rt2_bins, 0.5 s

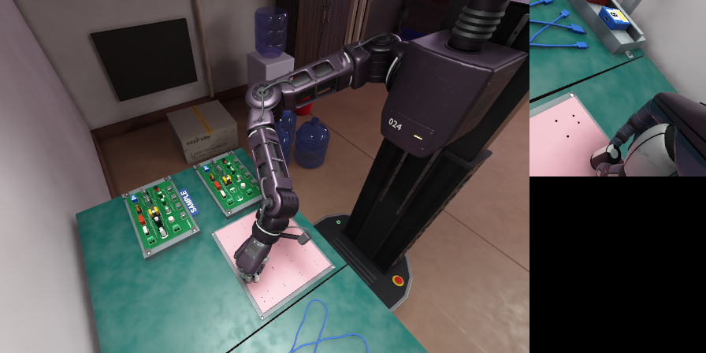R 556 4 27, 0 0 -100, 97 25 0, 8, tips 13 24 104, 13 53 106, 5 36 62, -8 34 55, -18 32 50. Base. Camera 682 225 640, -39 -57 -73, -83 56 1

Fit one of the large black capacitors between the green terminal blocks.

0 128 128 132 128 128 128 255 129 135 126 130 120 125 128 128 126 128 128 127 128 128 127 128 128 128
